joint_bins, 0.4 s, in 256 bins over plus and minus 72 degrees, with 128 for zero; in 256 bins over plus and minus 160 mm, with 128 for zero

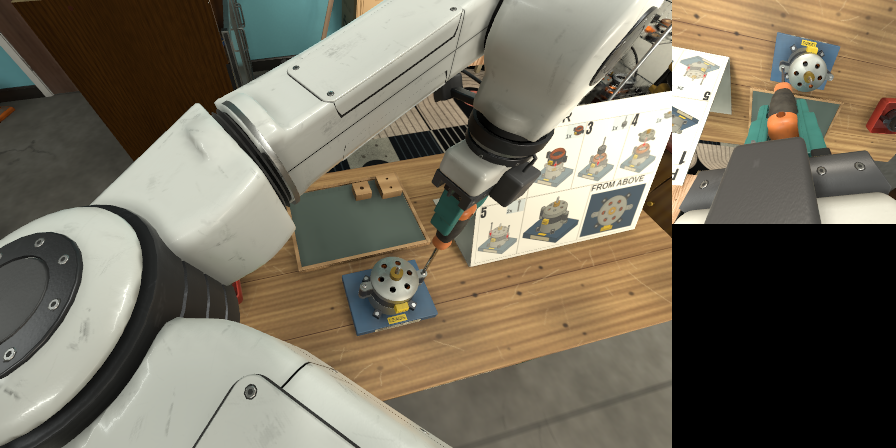R joints -55 83 81 118 -86 -101 94, 703 -18 263, 2 1 -100, -40 92 0, 31. Torso joints 487. Base. Head -12 56. Camera 512 181 576, 55 -11 -83, -20 -98 0

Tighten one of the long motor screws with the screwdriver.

128 128 128 128 127 129 212 0 128 128 128 128 128 128
